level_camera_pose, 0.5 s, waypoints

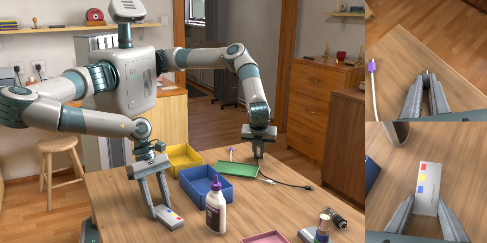R -82 604 896, 24 92 -31, -79 0 -62, 47. L 300 605 1284, 14 86 49, 96 0 -28, 15. Camera 621, -1 33 94, 100 2 0
R480651474524592469421500438047 L575651571514586549596500472015

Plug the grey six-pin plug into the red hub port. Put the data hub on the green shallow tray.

R482637476529592473432500426037 L585650570511586549597500477000
